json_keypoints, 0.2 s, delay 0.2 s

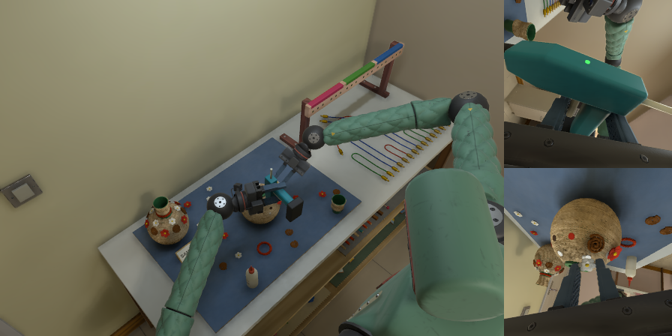R 706 -239 950, 11 74 -66, -90 -20 -38, 23. L 602 -151 1061, -45 -89 0, 6 -3 100, 47. Base. Camera 53 427 2083, 51 -42 -75, -67 -74 -4
{"right": {"points": [692.2, -328.6, 1029.6, 725.3, -235.1, 958.7, 686.4, -243.7, 942.3]}, "left": {"points": [655.3, -43.3, 1060.9, 603.7, -151.8, 1094.2, 599.4, -149.4, 1027.1]}, "base": [0.0, 0.0, 0.000]}

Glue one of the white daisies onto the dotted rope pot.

{"right": {"points": [690.7, -309.4, 1024.5, 723.1, -216.5, 952.7, 685.4, -225.0, 936.8]}, "left": {"points": [655.4, -43.3, 1061.0, 603.9, -151.7, 1093.9, 599.5, -149.5, 1027.9]}}
